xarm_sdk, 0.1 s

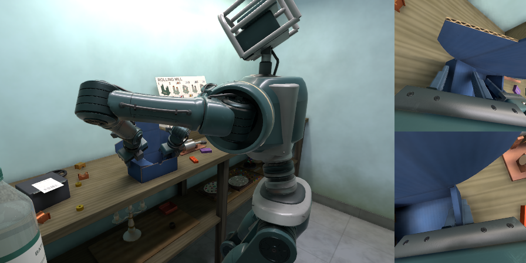R 479 -75 22, 52 -18 -84, -31 -95 1, 9. L 529 82 73, 45 -47 -76, -29 -88 38, 53. Base. Camera -116 735 449, 45 -85 -27, -89 -46 0
right.set_servo_cartesian([479.1, -75.5, 21.8, 179.2, -33.1, -17.5])
right.set_gripper_position(69)
left.set_servo_cartesian([529.4, 82.3, 72.6, 153.4, -32.1, -3.4])
left.set_gripper_position(413)
base.move(0.0, 0.0, 0.0)

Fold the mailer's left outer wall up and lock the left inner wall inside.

right.set_servo_cartesian([478.9, -75.2, 16.3, 178.8, -35.1, -17.4])
right.set_gripper_position(0)
left.set_servo_cartesian([529.8, 79.5, 65.2, 159.0, -33.1, -6.4])
left.set_gripper_position(412)
base.move(-0.1, 0.1, 0.0)
